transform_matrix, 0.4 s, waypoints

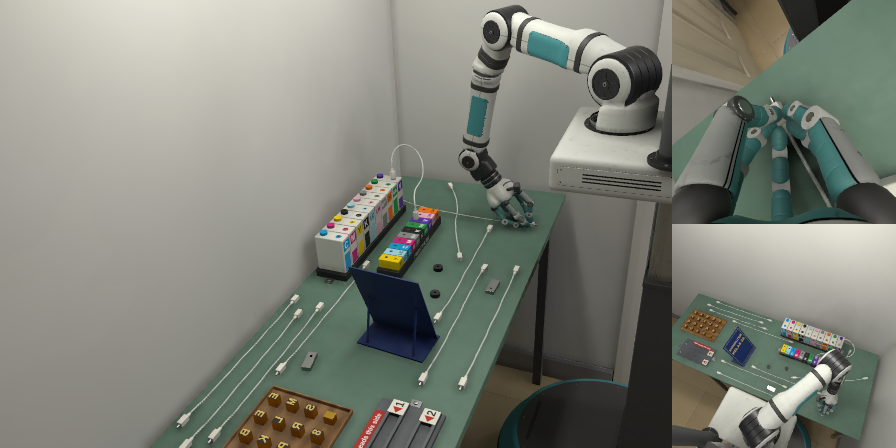R 314 -232 812, -62 -1 -78, 78 0 -62, 9, tips 0 -16 144, 12 -7 149, 9 4 141, -9 4 142, -12 -7 149. Base. Camera -80 1467 1775, 46 -75 -48, -87 -48 -10
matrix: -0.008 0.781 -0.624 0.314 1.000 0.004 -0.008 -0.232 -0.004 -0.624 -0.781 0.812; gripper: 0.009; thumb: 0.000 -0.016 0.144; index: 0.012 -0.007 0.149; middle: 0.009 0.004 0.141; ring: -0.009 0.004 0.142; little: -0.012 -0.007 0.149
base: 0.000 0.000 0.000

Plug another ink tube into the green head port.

matrix: -0.009 0.772 -0.636 0.308 1.000 0.004 -0.009 -0.233 -0.004 -0.636 -0.772 0.848; gripper: 0.000; thumb: 0.000 -0.007 0.139; index: -0.013 0.005 0.132; middle: 0.000 0.000 0.136; ring: 0.001 -0.002 0.135; little: 0.011 0.004 0.132
